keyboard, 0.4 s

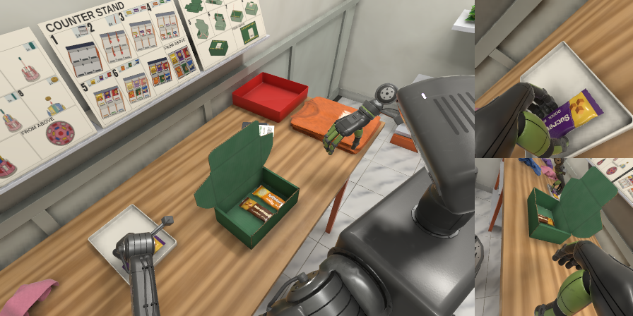R 330 673 717, -10 99 -3, -96 -10 -28, 80, tips 15 -1 124, 21 94 125, 4 94 125, -13 95 122, -28 96 107. L -349 797 400, -1 100 -1, 78 0 -62, 48, tips 16 -15 124, 21 -77 125, 4 -78 125, -13 -77 122, -27 -76 109. Base. Camera 816, -4 70 72, 100 6 0

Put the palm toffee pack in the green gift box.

R> x1 L> r15 x16 thumb 0 -1 0 index 0 3 0 middle 0 3 0 little 0 2 0
